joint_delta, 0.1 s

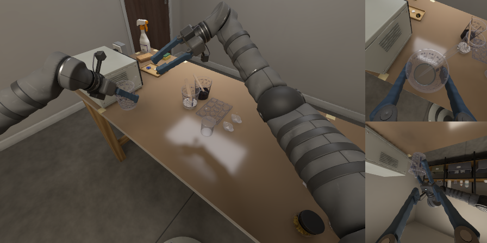R joints 79 0 -38 44 -116 116 60, 616 112 1169, -30 83 -47, -86 -45 -24, 40. L joints 60 60 -52 115 -141 83 4, 612 264 1032, 61 -24 -76, -37 -93 0, 81. Camera 100 4 1427, 69 3 -73, 5 -100 0

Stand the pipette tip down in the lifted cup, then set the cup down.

R510502497488503508491500 L481488486474412509588497
